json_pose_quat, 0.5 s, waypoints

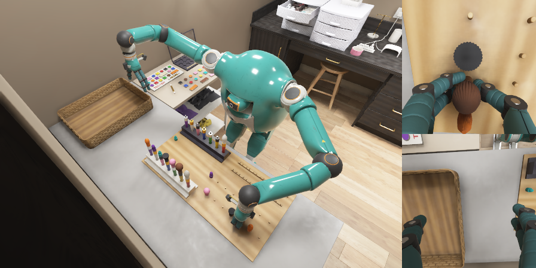R 416 -460 266, 0 0 -100, 0 100 0, 126, tips 0 -75 146, 12 74 147, -12 74 147. L 552 330 27, 0 0 -100, -100 0 0, 12, tips 0 14 146, 12 -14 147, -12 -16 147. Base. Camera 881 430 955, -47 -45 -76, -67 74 -2
{"right": {"position": [0.416, -0.460, 0.266], "rotation": [0.001, -0.002, -1.000, 0.002], "gripper": 0.126, "thumb": [0.000, -0.075, 0.146], "index": [0.012, 0.074, 0.147], "middle": [-0.012, 0.074, 0.147]}, "left": {"position": [0.552, 0.330, 0.027], "rotation": [0.000, 0.707, -0.707, 0.000], "gripper": 0.012, "thumb": [0.000, 0.014, 0.146], "index": [0.012, -0.014, 0.147], "middle": [-0.012, -0.016, 0.147]}, "base": [0.000, 0.000, 0.000]}

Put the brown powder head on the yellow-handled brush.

{"right": {"rotation": [0.008, -0.001, -1.000, 0.000]}, "left": {"position": [0.548, 0.324, 0.076], "rotation": [-0.001, 0.707, -0.707, 0.006], "gripper": 0.000, "thumb": [0.000, -0.004, 0.137], "index": [0.012, 0.000, 0.141], "middle": [-0.012, -0.002, 0.141]}, "base": [-0.001, 0.000, 0.000]}
